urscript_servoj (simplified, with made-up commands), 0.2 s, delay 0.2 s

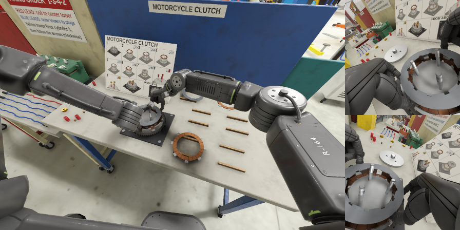R joints 87 7 -96 67 102 -44 4, 560 129 71, -21 15 -97, 58 82 0, 26, tips 13 13 104, 12 66 105, 5 37 62, -8 34 56, -18 33 50. L joints 122 37 -140 133 56 -77 160, 458 201 69, 21 -16 -96, -58 -82 0, 23, tips 11 -15 104, 12 -64 105, 5 -36 61, -8 -34 55, -18 -33 50. Torso joints 690. Base. Camera 133 9 508, 66 7 -75, 10 -99 0
right: servoj([1.5102, 0.1226, -1.6804, 1.1617, 1.7827, -0.7754, 0.0676])
right: rq_move(172)
right: set_thumb([0.013, 0.013, 0.104])
right: set_index([0.012, 0.066, 0.105])
right: set_middle([0.005, 0.037, 0.062])
right: set_ring([-0.008, 0.034, 0.056])
right: set_little([-0.018, 0.033, 0.050])
left: servoj([2.1307, 0.6479, -2.4482, 2.3173, 0.9753, -1.3409, 2.7886])
left: rq_move(184)
left: set_thumb([0.011, -0.015, 0.104])
left: set_index([0.012, -0.064, 0.105])
left: set_middle([0.005, -0.036, 0.061])
left: set_ring([-0.008, -0.034, 0.055])
left: set_little([-0.018, -0.033, 0.050])
set_torso([0.690])
set_base([0.000, 0.000, 0.0000])

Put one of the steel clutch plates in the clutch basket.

right: servoj([1.4885, 0.1189, -1.6751, 1.1368, 1.7839, -0.7735, 0.0379])
right: rq_move(181)
right: set_thumb([0.016, 0.014, 0.104])
right: set_index([0.013, 0.064, 0.105])
right: set_middle([0.006, 0.037, 0.062])
right: set_ring([-0.008, 0.033, 0.056])
right: set_little([-0.018, 0.032, 0.050])
left: servoj([2.1040, 0.6485, -2.4566, 2.3213, 0.9422, -1.3455, 2.8112])
left: rq_move(175)
left: set_thumb([0.013, -0.013, 0.104])
left: set_index([0.013, -0.066, 0.105])
